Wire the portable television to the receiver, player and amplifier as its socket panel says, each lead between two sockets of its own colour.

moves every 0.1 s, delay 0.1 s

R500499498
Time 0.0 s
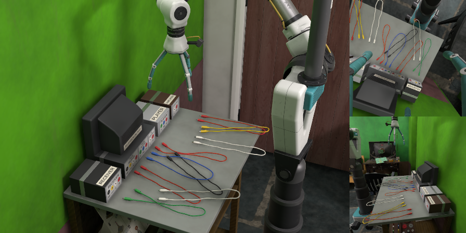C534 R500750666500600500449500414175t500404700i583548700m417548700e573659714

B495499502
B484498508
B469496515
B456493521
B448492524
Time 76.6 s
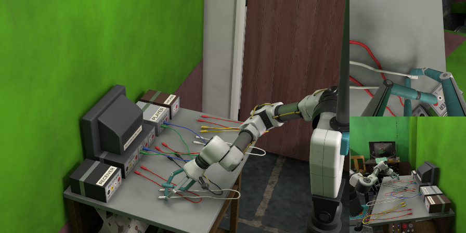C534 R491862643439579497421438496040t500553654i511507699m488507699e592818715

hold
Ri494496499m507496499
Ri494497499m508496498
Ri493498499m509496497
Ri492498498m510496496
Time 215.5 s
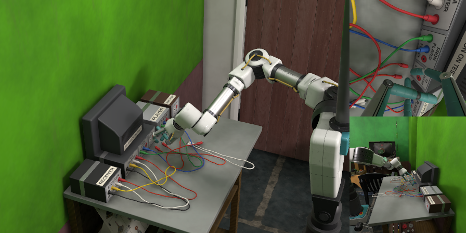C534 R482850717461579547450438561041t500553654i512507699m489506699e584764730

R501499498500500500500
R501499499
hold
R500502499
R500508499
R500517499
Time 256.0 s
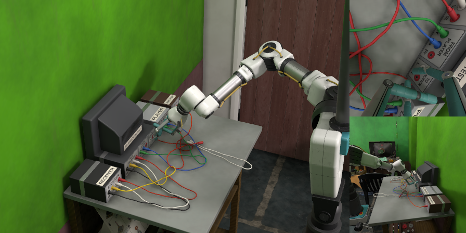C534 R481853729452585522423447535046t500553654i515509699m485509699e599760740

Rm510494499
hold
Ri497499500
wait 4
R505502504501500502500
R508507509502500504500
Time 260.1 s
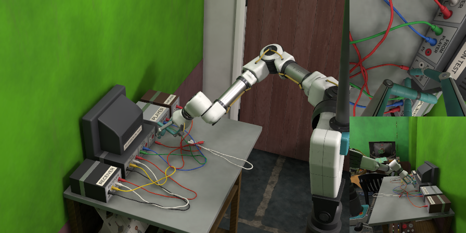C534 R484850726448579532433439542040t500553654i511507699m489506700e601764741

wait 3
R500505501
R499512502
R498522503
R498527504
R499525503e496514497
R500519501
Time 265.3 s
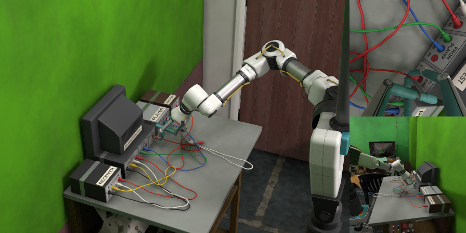C534 R484853727451585518420448531035t500553654i507505699m492504700e602760741

R499499499
R497499500
R496499501
R497499501
R498499500
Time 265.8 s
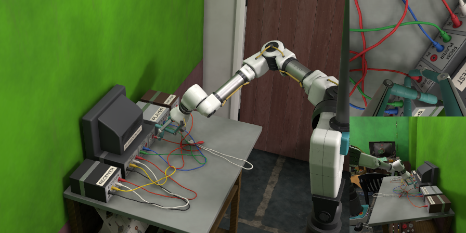C534 R483853728451585518420448531035t500553654i507505699m492504700e601760741

hold
hold
hold
R497497500
R495496501
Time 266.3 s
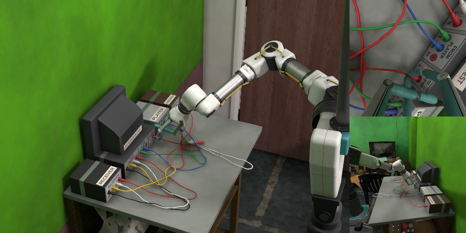C534 R483853728451586518420448531034t500553654i507503699m492503699e601760741

R495496501
R496497500i490501497m510502498
Rm509504498
hold
hold
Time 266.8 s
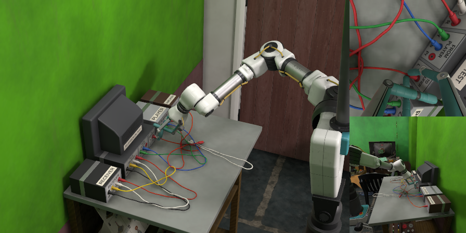C534 R482853728452586518420448531033t500553654i508502698m492500699e600760740

hold
hold
Ri487497495m513500495
Ri482497493m518500494
Ri481498493m521502493
Ri480501493m521502493
Ri479502493
Rm517501494
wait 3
R495497502
R490496504
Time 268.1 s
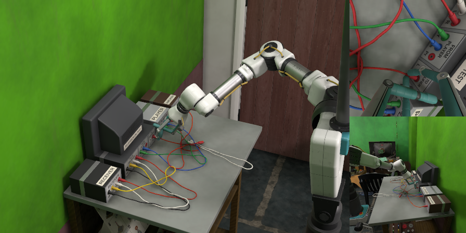C534 R481853728452586518420448531033t500553654i507502698m492500699e600760740

R485495506
R483495507i480504494m517504495
R486496506i481505495m517506496e490497494
R490496504i483511497m516511497e493497496
R497497501
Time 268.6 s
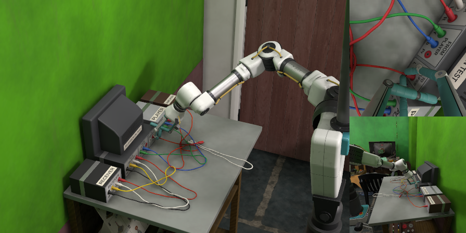C534 R478852730452586518420449531037t500553654i507494696m491492696e597760739

R504499499
R508499498
R509500497
R506499498
hold
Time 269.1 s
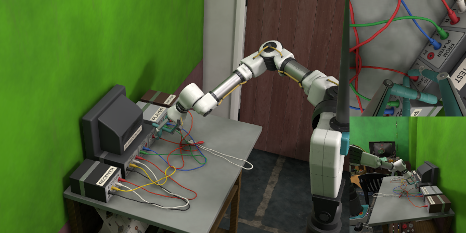C534 R481853729452586518420448531034t500553654i507503699m491502699e599759740

hold
hold
Ri505503500m495503500
Ri509505500m491505500
Ri512507500m488506500
Rm493504500
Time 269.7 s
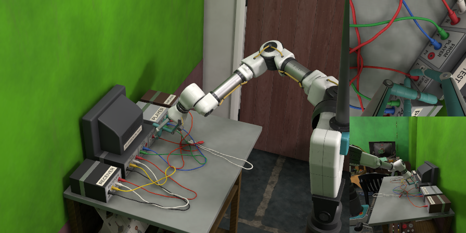C534 R481852729451585518420448531043t500553654i513508699m486507699e600760740

Ri499499500m502500500
Ri494496501m506498501
Rm506498501
hold
Rm502499500
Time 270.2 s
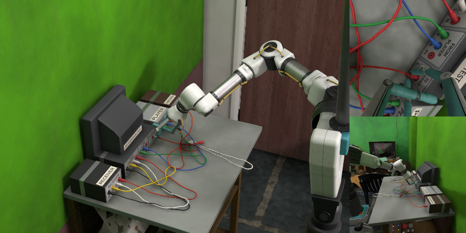C534 R481853729451585518420448531043t500553654i513508700m486507700e600760740

Ri499499500
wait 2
R503491498
R506484496500501500500
R512479495499505500500
R518479493499511499500
R520483494498517499500
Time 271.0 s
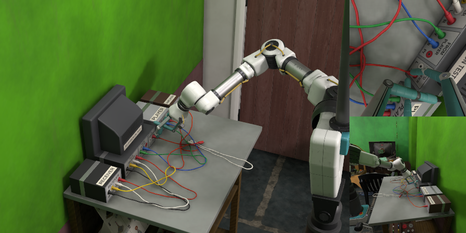C534 R483849728452585519421448532040t500553654i511507700m488506700e601758741

R520488494497520499500e502492500
R518492495497522499500e497495498
R516495495497523499500e495497497
R515497495497523499500e494500497
R514498496497523499500e492500496
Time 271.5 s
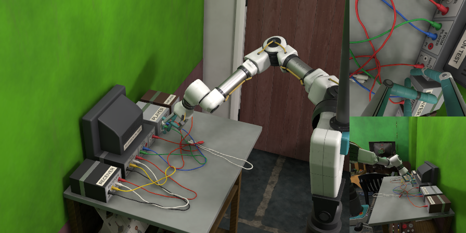C534 R491844727459587528433451555040t500553654i511507700m488506700e602755741

R514498496497523499500
R513498496496523499500
R512498496496523499500
R512498497496523499500
R511498497497523499500
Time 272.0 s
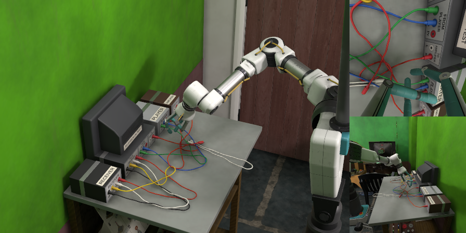C534 R498844726471589535455455577040t500553654i511507700m488506700e599755739

R511498497497523499500e490498494
R511498497497523499500
R511497499497523499500
R511497499497523499500
R511498498497522499500
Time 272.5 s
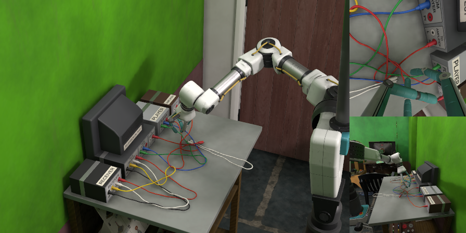C534 R503844726485591538484460590040t500553654i511507700m488506700e595755737

R511498498497522499500
R511499499496523499500e494500496
R511499499496523499500
R511499500497523499500
R512499499497523499500
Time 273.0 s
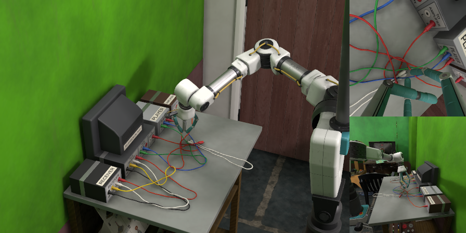C534 R508844726497593536511465593040t500553654i511507700m488506700e592755735

R513500500497523499500
R514501500496523499500
R515501501497523499500
R516502501497523499500
R517503500497522499500e506503504
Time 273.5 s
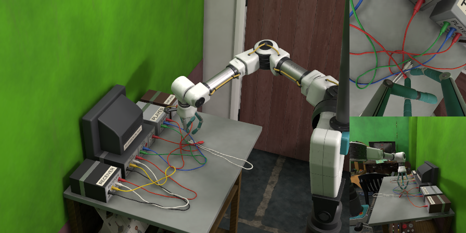C534 R515845726511595529544470584040t500553654i511507700m488506700e592756735

R517504500497520499500e508502505
R516505500497517500500e507502505
R511503500
R506501499499505500500
hold
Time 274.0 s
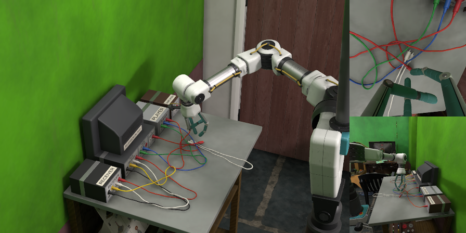C534 R522847726518596520566473570040t500553654i511507700m488506700e595757737

hold
hold
R500504499502502498500
R498510499505504495500
R496519500508507492500
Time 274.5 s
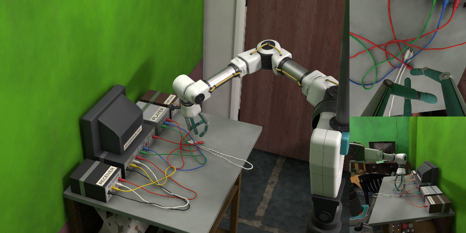C534 R522848726520596520567471568040t500553654i511507700m488506700e594757737

R495523500509509490500
R496524500508507493500
R498520499505504496500
R503515497
R505509495
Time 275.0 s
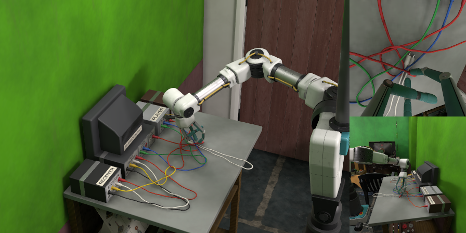C534 R521857727532591527569458559040t500553654i511507700m488506700e584763730

hold
hold
R501499498
hold
Ri501500499
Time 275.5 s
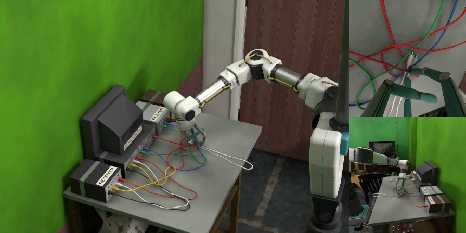C534 R522859726532591528569458559040t500553654i511507700m488506700e583764730

hold
hold
hold
Ri499500501
hold
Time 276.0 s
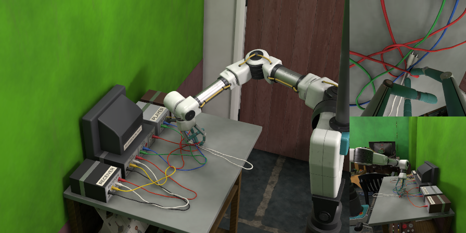C534 R522859726532591527569458559041t500553654i512507699m488506700e583764730

hold
hold
Ri500499500
hold
R497498499500501500500i499499499e501520500
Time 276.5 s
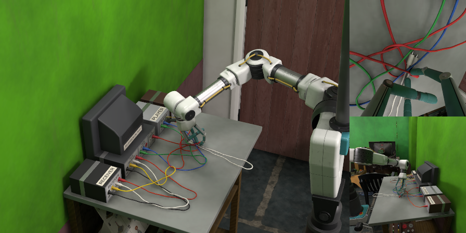C534 R522859726532591527569458559041t500553654i512507700m488506700e584764730

R496499501501504499500i499499499e503542499
R496501503502507498500e502554495
R499502504502508497500i501501500e500552492
R500501503e499536492
Ri501501501e499520495
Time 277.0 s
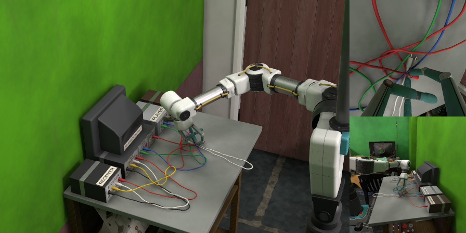C534 R521860727536590526572456553040t500553654i510506699m488506700e584778729

R501499500501501500500i502501501
Ri503500502
Ri504499502
hold
Ri505498502
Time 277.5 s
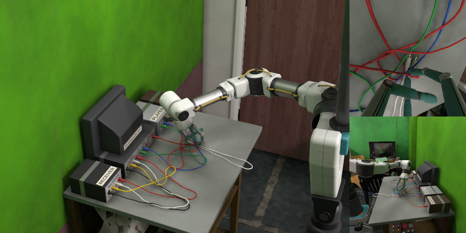C534 R521860727537589526573455551040t500553654i511507700m488506700e584783728

Ri505497501
Ri506496501
Ri506496500
hold
Ri506499500
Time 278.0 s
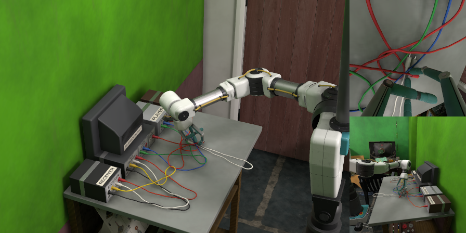C534 R521859727537589526573455551041t500553654i513504700m488506700e584783728

Ri503502500
Ri500505500
Ri496507501
Ri495504500
Ri497499500
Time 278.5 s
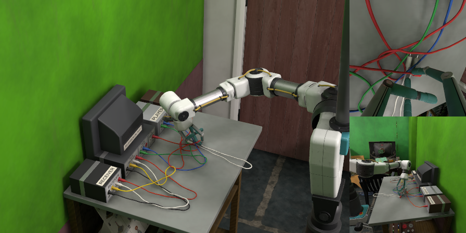C534 R521860727537589526573455551043t500553654i513510700m488506700e584783728

Ri499497500
Ri500497500
hold
hold
Ri500499500
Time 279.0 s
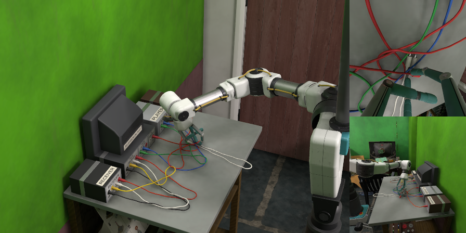C534 R521860727537589526573455551041t500553654i511507700m488506700e584783728

R501499499501499499500i500498499
R502500500501497499500i500497499
R502501500501496499500i500497499
R502501500i501497500
R502501500i502498501
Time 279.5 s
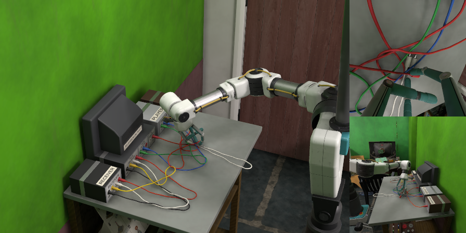C534 R522860728537589528571454553040t500553654i511506699m488506700e584783728

Ri502500502
Ri502502502
Ri501503502
Ri500503501
Ri500502499
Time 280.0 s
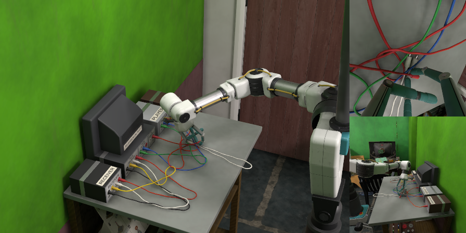C534 R522861728537589528570454554041t500553654i512508701m488506700e584784728

Ri500500498
Ri500498498
Ri499498499
Ri494495499m507496499
hold
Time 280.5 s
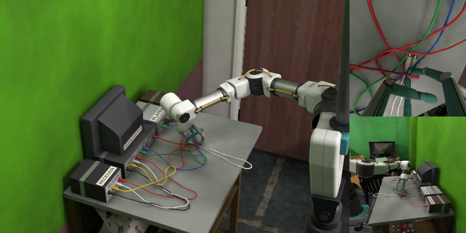C534 R522861728537589528570454554041t500553654i511507699m488506700e584784728

Ri494496499m507496498
Ri494496499m508496498
Ri493496499m510496497
Ri492497498m511497496
Ri490497497m512499496
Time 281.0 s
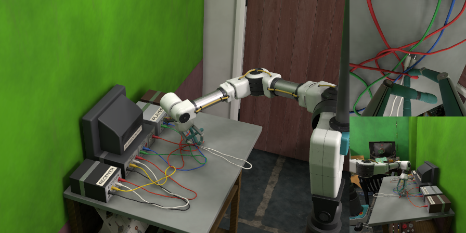C534 R522860728537589528570454554034t500553654i508503700m493502699e584783728

Ri488498496m513500496
Ri488499496m513501496
hold
hold
hold
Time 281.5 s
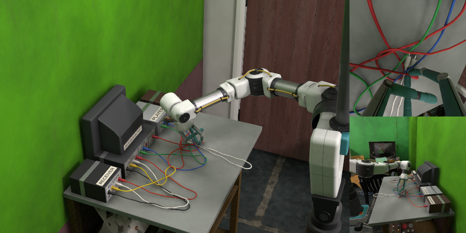C534 R522861728537589528570454554034t500553654i508505700m494503699e584783728

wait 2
R501498499
R501497499
R501496499501499499500e497492499
R501494500501495498500e496486500
R500491500502489497500e497485500
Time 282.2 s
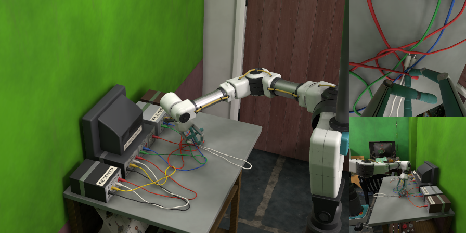C534 R522860728537589528570454554033t500553654i508505700m495503699e584783728

R501490501503484497500e500489502
R501490501504481497500
R501491502504480497500
R500491502504479497500
R500491503504479497500
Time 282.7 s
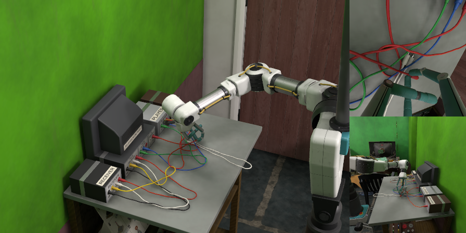C534 R522857729533586540555448566033t500553654i508505700m495503699e584778729

R500492503504479497500
R499493502504479498500
R498493502504479498500
R498493501504479499500e508492507
R497493501504479499500
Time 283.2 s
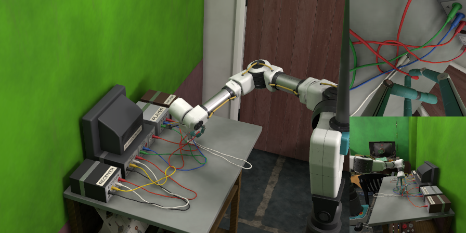C534 R520854732521582553530442576033t500553654i508505700m495503699e587776731

R497493501503479499500
R496494501502479499500
R496494502502479500500
R495494501502479500500
R495494501502479500500e516493511
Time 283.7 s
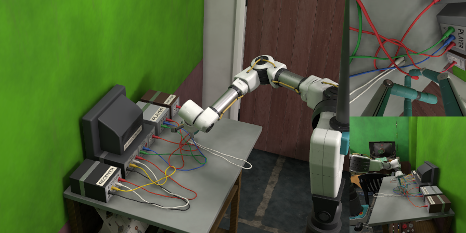C534 R517851734504579561505439579033t500553654i508505700m495503699e592773735

R494494500502479500500e516492511
R494495500501479500500e518493511
R493495499501478501500
R492495498501478501500
R492496497501478501500e520503510
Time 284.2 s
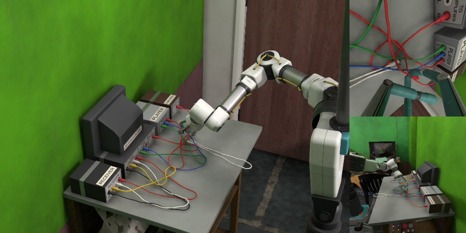C534 R513849734484578561481437575033t500553654i508505700m495503699e598770739

R490496496501479500500
R489497495500479500500
R488497493500478500500
R488497493500478500500
R487497492500478501500
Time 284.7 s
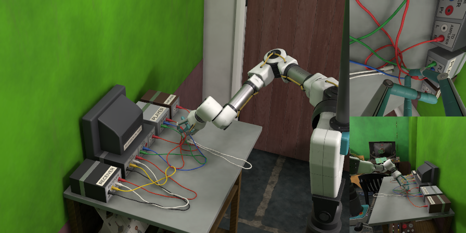C534 R508848733466577554458436565033t500553654i508505700m495503699e606770743

R486497492500479501500e515496506
R486497492500479500500
R486497492500479500500
R485497490500478500500
R484497488500478500500
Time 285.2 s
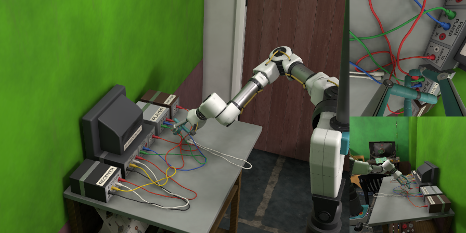C534 R501848729451577540440436549033t500553654i508505700m495503699e612769745

R482498485500478500500
R481498481499479500500e499495500
R478500475499481499500
R475501471499485498500
R473505469499495497500
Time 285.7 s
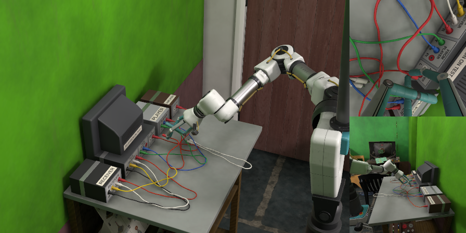C534 R492848721441578523428437528033t500553654i508505700m495503699e612767746

R474510470499505497500
R479512478499509497500
R485511488500509499500e474506486
R492506496
R498503499
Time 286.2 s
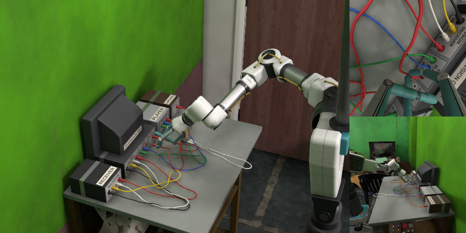C534 R482852711445580523426440531033t500553654i508505700m495503699e598769739

hold
hold
R501499499500500500500
hold
R499498500500498500500
R496498502500494499500
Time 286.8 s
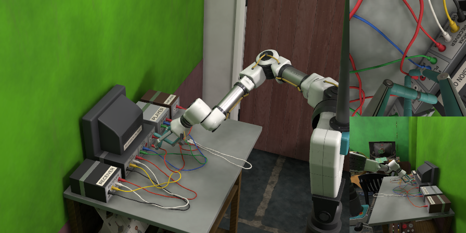C534 R481853711445580524427440532033t500553654i508505700m495503699e597769738

R493498504500491499500
R492499505500489499500
R493499504500490500500
hold
hold
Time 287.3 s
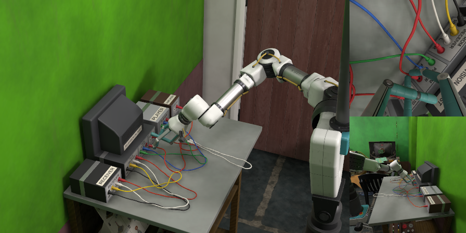C534 R478853713443581517422441523033t500553654i508505700m495503699e598768739

R500498499500499500500
hold
hold
R499499500
R498499501
R497499501
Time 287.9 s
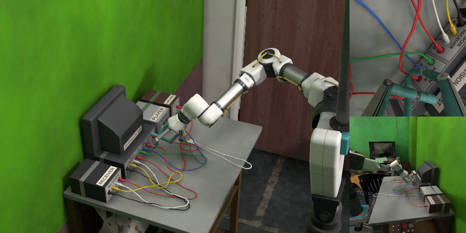C534 R478853713443581516422441521033t500553654i508505700m495503699e598768739

R497499500
R497499500
hold
hold
hold
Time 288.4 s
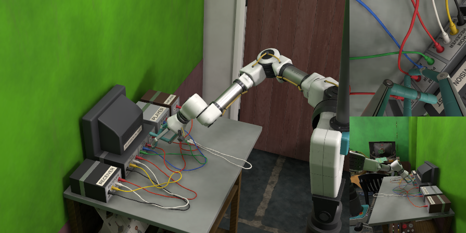C534 R477853713443581516422441521033t500553654i509503700m495502699e598768739

R497499500
R495499500
R495498500
Rm511503497
Ri488501496
Rm510505498
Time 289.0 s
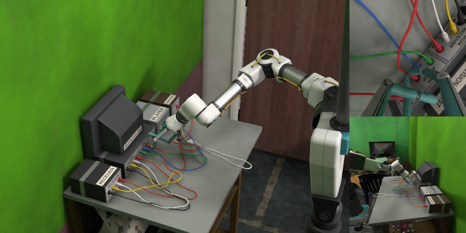C534 R476853714444581516422441522032t500553654i509502699m496499698e597768738

hold
R498498500
Ri484496494m508502496
Ri482498494m510503496
Ri480500493m512505495
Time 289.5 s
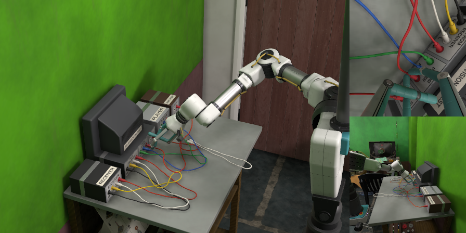C534 R476853714444581516422441522032t500553654i509502699m495499698e597768738

Ri479502493m516504494
Rm519503493
hold
hold
hold
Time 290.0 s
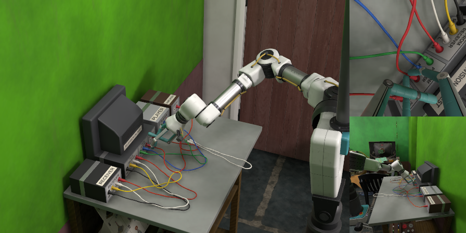C534 R476853713443581515422441521032t500553654i508502698m494499697e597768738

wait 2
R493497502m510502499
R488496504m515503498
R483494506m520504497e490496494
R482493507m524507495
R484493507m522509495
R489495506m517511496
